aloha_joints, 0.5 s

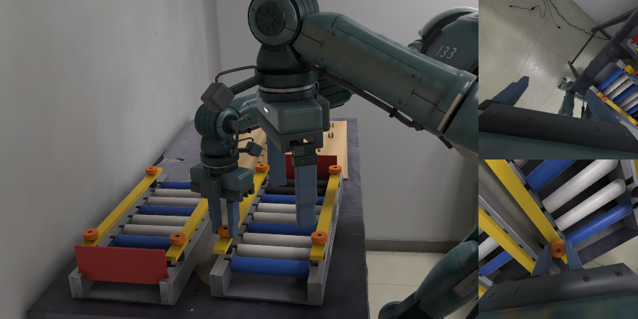R joints 80 -23 -78 34 -108 91 170, 509 144 99, 0 0 -100, -91 41 0, 27. L joints 132 83 -104 101 -79 116 -139, 355 458 310, -1 0 -100, 35 -93 0, 110. Torso joints 326. Base. Camera 294 1087 590, 18 -92 -35, -98 -17 -6
[2.297, 1.445, -1.822, 1.770, -1.379, 2.017, -2.422, 1.00, 1.397, -0.393, -1.362, 0.601, -1.888, 1.595, 2.969, 0.24, 0.326, 0.000, 0.000, 0.000]

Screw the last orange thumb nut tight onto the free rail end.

[2.297, 1.445, -1.822, 1.770, -1.379, 2.017, -2.421, 1.00, 1.403, -0.382, -1.383, 0.623, -1.863, 1.584, 2.564, 0.38, 0.326, 0.000, 0.000, 0.000]
